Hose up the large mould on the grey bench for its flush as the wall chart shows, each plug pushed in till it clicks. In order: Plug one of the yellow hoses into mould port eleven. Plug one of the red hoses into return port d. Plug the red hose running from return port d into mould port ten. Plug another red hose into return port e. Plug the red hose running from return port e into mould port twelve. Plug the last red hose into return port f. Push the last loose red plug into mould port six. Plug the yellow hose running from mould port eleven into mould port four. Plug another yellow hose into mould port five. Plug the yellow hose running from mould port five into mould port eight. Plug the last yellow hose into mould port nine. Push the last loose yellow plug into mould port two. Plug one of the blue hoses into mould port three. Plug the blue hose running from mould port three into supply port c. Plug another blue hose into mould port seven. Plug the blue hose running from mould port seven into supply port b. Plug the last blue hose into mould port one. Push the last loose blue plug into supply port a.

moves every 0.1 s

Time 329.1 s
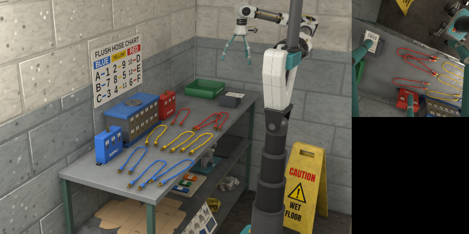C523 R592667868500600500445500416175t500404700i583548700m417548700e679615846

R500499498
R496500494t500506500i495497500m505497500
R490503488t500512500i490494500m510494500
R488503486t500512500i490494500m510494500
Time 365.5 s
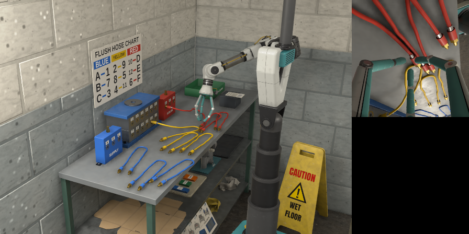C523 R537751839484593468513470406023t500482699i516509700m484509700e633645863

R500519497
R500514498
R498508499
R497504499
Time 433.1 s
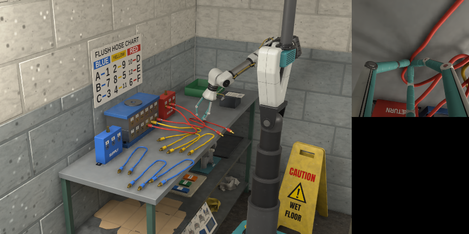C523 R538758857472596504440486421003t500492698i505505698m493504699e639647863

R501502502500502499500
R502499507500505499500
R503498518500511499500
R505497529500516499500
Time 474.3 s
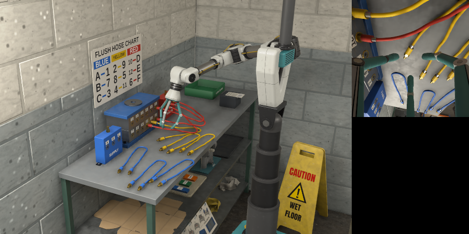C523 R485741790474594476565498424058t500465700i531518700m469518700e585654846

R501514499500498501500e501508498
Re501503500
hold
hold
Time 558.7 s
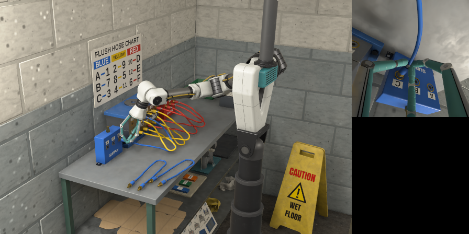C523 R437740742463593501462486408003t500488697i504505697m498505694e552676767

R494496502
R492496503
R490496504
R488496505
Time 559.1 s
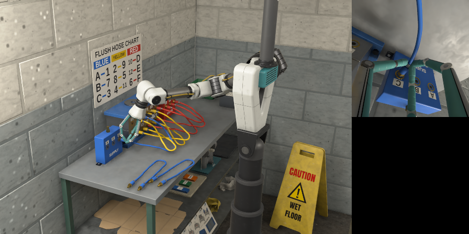C523 R437740743463593501462486409003t500488697i505505697m499505694e551676767

R487495505m531478480
R486495505
R487495504
R489495503501500502500
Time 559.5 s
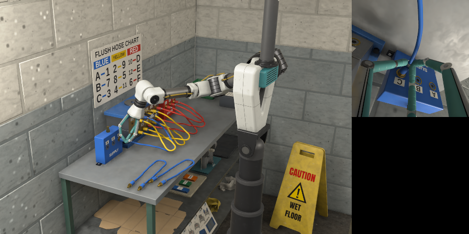C523 R435740743464593501462486409003t500488697i505505698m500505693e550675766

hold
hold
R495497501t500535484m529478481
R500499499t500523490i473482483m516485490
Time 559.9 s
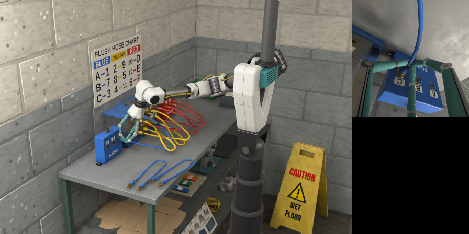C523 R435740743463593501462486409003t500488697i505505698m500505693e549675766

R502499498t500497499i502499497m491500502
R503499497t500479502i523511501m472511506
R504498497t500476503i527513502m468514506
R506494497t500478503i524513503m468513506
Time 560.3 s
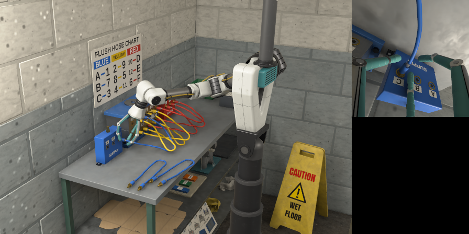C523 R436740743462592502462486409052t500466700i527515699m473516699e551676767

R508484496t500493501i509505501m490505501
R509473492500498499500t500501500i501501500m499500500
R510473473499494497500m503499500
R510479449497488495500
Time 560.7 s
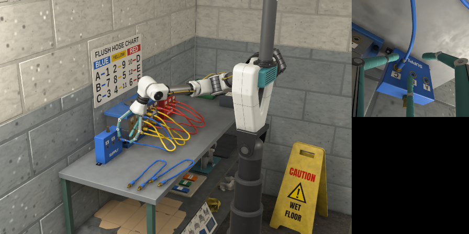C523 R439733739463593500465486407059t500465700i532518699m468518700e552674768

R511488429495484494500
R513494418494482493500
R513497414494480494500
R513499412493480494500e476502477
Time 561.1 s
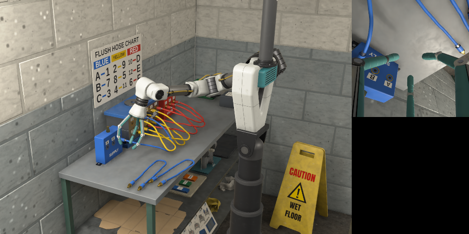C523 R442731716470595489480483404059t500465700i532518699m469518700e546675763

R513500412493480495500e476502475
R513503413492480495500
R512512421492481496500
R511524434493483497500
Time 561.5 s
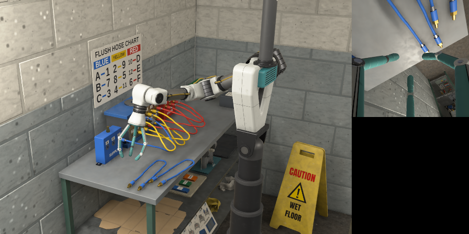C523 R447733685480594474503474403059t500465700i532518699m469518700e538676755

R507533456494488498500
R504534476
R502525491498496500500
hold
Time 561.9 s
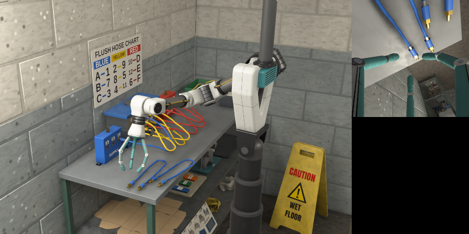C523 R448743676483594469511470405059t500465700i532518699m469518700e537681749

R501505498
hold
hold
hold
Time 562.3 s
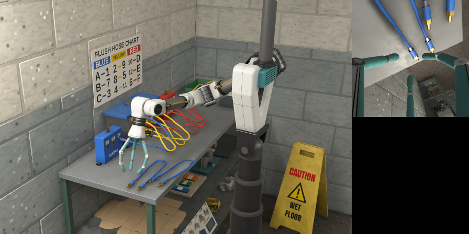C523 R448744676483593468512470405059t500465700i532518699m469518700e537681749

R501504499t500503500i498499500m503498500
R502510499500501500500t500506500i496498500m505497500
R503518499
R504523498t500506500i496498500m505497500
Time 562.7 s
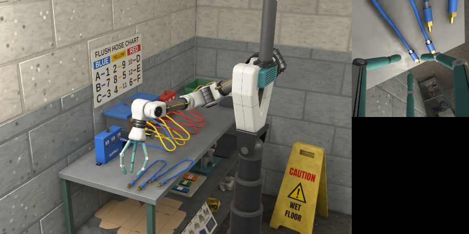C523 R449748676483593468511470405049t500470700i528516699m474515700e538682748

R504526498t500506500i496497500m505497500
R504525498t500506500i496497500m505497500
R502520498t500506500i496497500m505497500
R502516498t500506500i496498500m505497500
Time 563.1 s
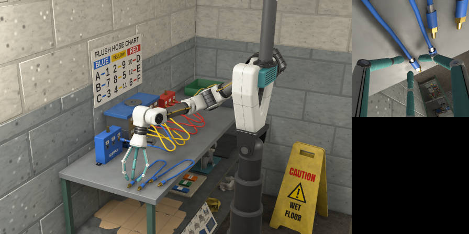C523 R449755676483593468511470405035t500478700i523513699m480512700e540686747

R501511498t500506500i496498500m505497500
R501508498t500506500i496498500m505497500
R501506498t500505500i496498500m505497500
R502506498t500505500i496498500m505497500
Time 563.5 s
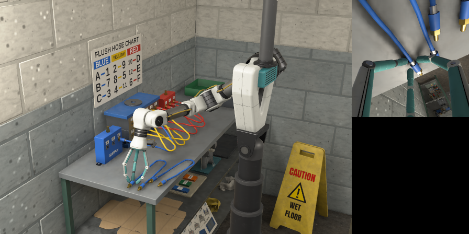C523 R450758676483593469511470405022t500487699i519511699m485508700e540687746

R502506497t500504500i496498500m505497500
R502506497t500503501i496498500m505497500
Rt500502501i496498500m505497500
Rt500502501i499500500m501500499
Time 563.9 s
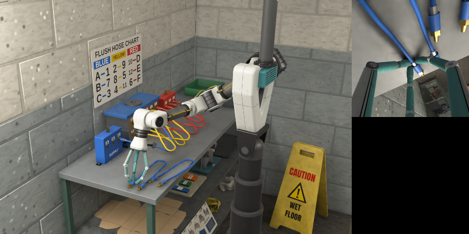C523 R450758676483593469511470405010t500494699i516509700m491505700e541687746

Rt500509496i483490493m517491492
R501504498t500524488i465479482m535481480
Rt500534481i452471471m547474469
Rm543476472
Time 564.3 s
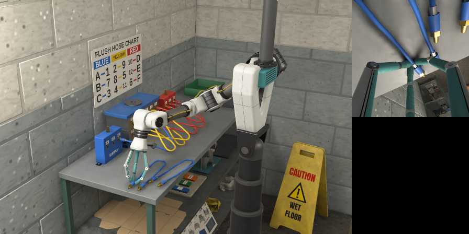C523 R450759676483593468511470405003t500497697i512510698m496502697e541687746

Ri455471473
Rt500532483
hold
hold
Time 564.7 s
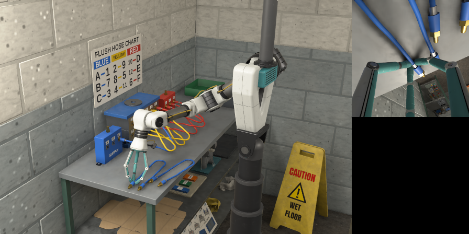C523 R450759676483593468511470405002t500497697i512510698m496502697e541687746

R500489498502503499500
R500476498503506498500
R500457498505510497500t500529485i459473476m539478475
R501443500507514496500t500522490i467479484m530483483
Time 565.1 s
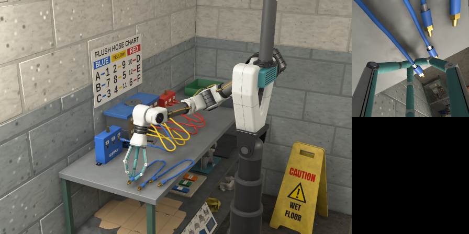C523 R450751676483595473504473404003t500497697i512509698m496502697e539685746

R502436510509519495500i468479484
R503437523511524494500t500524489i465478482m532482482
R506448543513529495500t500528486i461475478m536480478
R508460560514533496500t500531484i457473475m540477474
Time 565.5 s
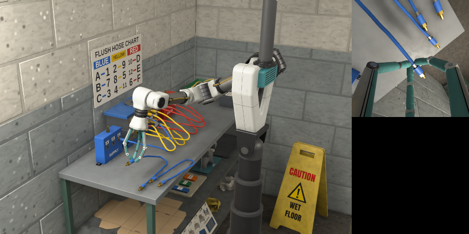C523 R451733686483598489476485404003t500497697i512509698m496502697e535678748

R510472573515535497500t500533483i455472473m542476472
R510479579515535499500
R510482580515535501500e512483528
R510484581515535502500e512476532
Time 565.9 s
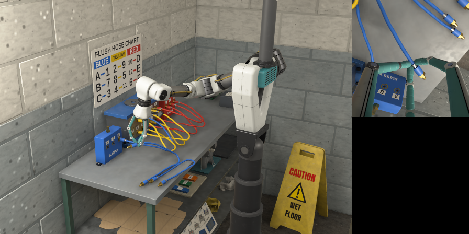C523 R454726713484598511441499419002t500497697i512509698m496502697e538674756

R510484581516534504500e512466536
R510485581516534506500e513468533
R510485581516534508500e516477528
R510488580516533510500e519489522
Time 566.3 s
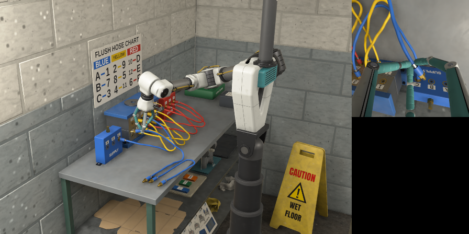C523 R457722737485594530418505444002t500497697i512509698m496502697e543665767

R509500574516532512500e520501516
R508516565515530513500e518510509
R506535544513524511500
R504549524510517509500
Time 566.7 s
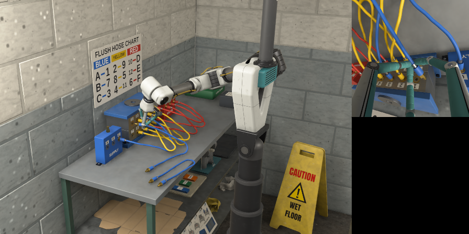C523 R461727762488585551403500477002t500497697i512509698m496502697e548667770

R501551512507510506500
R500547509
R498539511502503502500
R497532512t500526487i463476480m535481479
